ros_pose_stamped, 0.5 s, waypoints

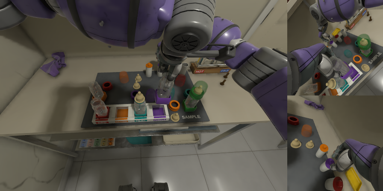R 696 -137 124, 0 -1 -100, 74 67 -1, 23, tips 15 27 124, 23 66 126, 6 66 125, -10 41 66. L 427 -95 219, -11 11 -99, -97 21 13, 43, tips 15 -18 124, 24 -77 126, 6 -75 126, -10 -43 56. Base. Head -3 53. Camera 166 -4 488, 61 -3 -80, -5 -100 0
right_pose: {position: {x: 0.6964, y: -0.1373, z: 0.1242}, orientation: {x: 0.407, y: 0.914, z: -0.003, w: 0.000}}
right_gripper: {position: 0.0235}
right_thumb: {thumb_x: 0.0150, thumb_y: 0.0274, thumb_z: 0.1245}
right_index: {index_x: 0.0234, index_y: 0.0659, index_z: 0.1256}
right_middle: {middle_x: 0.0060, middle_y: 0.0658, middle_z: 0.1249}
right_ring: {ring_x: -0.0101, ring_y: 0.0405, ring_z: 0.0664}
left_pose: {position: {x: 0.4268, y: -0.0953, z: 0.2187}, orientation: {x: 0.624, y: -0.777, z: -0.078, w: 0.007}}
left_gripper: {position: 0.0433}
left_thumb: {thumb_x: 0.0149, thumb_y: -0.0176, thumb_z: 0.1245}
left_index: {index_x: 0.0238, index_y: -0.0768, index_z: 0.1255}
left_middle: {middle_x: 0.0061, middle_y: -0.0749, middle_z: 0.1256}
left_ring: {ring_x: -0.0101, ring_y: -0.0429, ring_z: 0.0557}
base: {forward: 0.0000, left: 0.0000, turn_left: 0.000}
head: {pan: -0.048, tilt: 0.920}

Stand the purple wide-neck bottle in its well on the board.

right_pose: {position: {x: 0.6965, y: -0.1364, z: 0.1239}, orientation: {x: 0.407, y: 0.913, z: -0.004, w: 0.001}}
right_gripper: {position: 0.0229}
right_thumb: {thumb_x: 0.0153, thumb_y: 0.0276, thumb_z: 0.1242}
right_index: {index_x: 0.0234, index_y: 0.0663, index_z: 0.1249}
right_middle: {middle_x: 0.0060, middle_y: 0.0659, middle_z: 0.1249}
right_ring: {ring_x: -0.0101, ring_y: 0.0405, ring_z: 0.0665}
left_pose: {position: {x: 0.4255, y: -0.0962, z: 0.1434}, orientation: {x: 0.623, y: -0.778, z: -0.077, w: 0.010}}
left_gripper: {position: 0.0283}
left_thumb: {thumb_x: 0.0159, thumb_y: -0.0319, thumb_z: 0.1215}
left_index: {index_x: 0.0228, index_y: -0.0697, index_z: 0.1245}
left_middle: {middle_x: 0.0061, middle_y: -0.0678, middle_z: 0.1233}
left_ring: {ring_x: -0.0101, ring_y: -0.0423, ring_z: 0.0562}
base: {forward: 0.0000, left: 0.0001, turn_left: 0.000}
